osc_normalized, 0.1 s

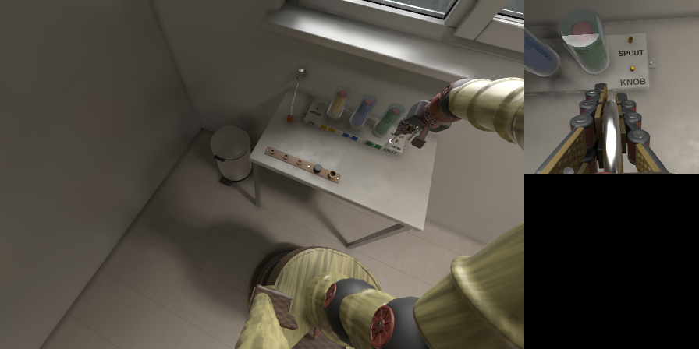R 611 -107 906, 43 -5 -90, -14 -99 -1, 8. Base. Camera 34 210 1504, 41 13 -90, 31 -95 0

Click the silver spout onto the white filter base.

[0.125, -0.112, -0.006, 0.012, 0.016, 0.001, 0.99, 0.000, 0.000, 0.000]
